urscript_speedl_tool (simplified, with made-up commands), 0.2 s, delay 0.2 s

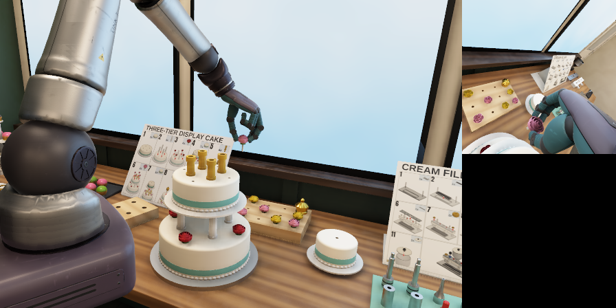R 42 211 908, 0 100 1, 100 0 10, 22, tips 15 28 124, 24 65 125, 6 65 125, -10 43 55, -22 42 51. Base. Camera 1343, 1 28 96, 100 -4 0

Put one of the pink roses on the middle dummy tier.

speedl(in_tool([-0.175, -0.128, -0.031, 0.00, 0.00, 0.72]), a=5)
rq_move(235)
set_thumb([0.000, 0.000, 0.000])
set_index([0.000, 0.000, 0.000])
set_middle([0.000, 0.000, 0.000])
set_ring([0.000, 0.000, 0.000])
set_little([0.000, 0.000, 0.000])
set_base([0.000, 0.000, 0.00])
